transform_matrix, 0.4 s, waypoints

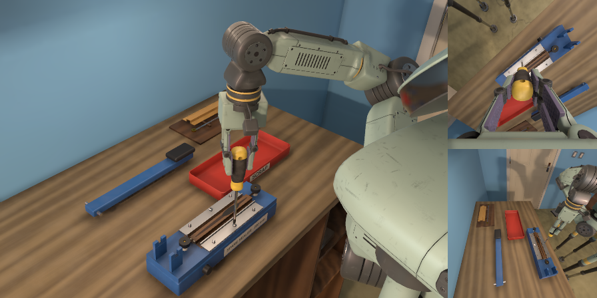R 511 111 246, 0 0 -100, 39 92 0, 31. Base. Camera -90 548 793, 68 -45 -57, -53 -85 4
matrix: -0.922 0.387 0.002 0.511 0.387 0.922 -0.001 0.111 -0.002 -0.001 -1.000 0.246; gripper: 0.031
base: 0.000 0.000 0.000

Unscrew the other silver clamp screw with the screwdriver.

matrix: -0.885 0.466 0.002 0.511 0.466 0.885 -0.002 0.111 -0.002 0.000 -1.000 0.239; gripper: 0.022
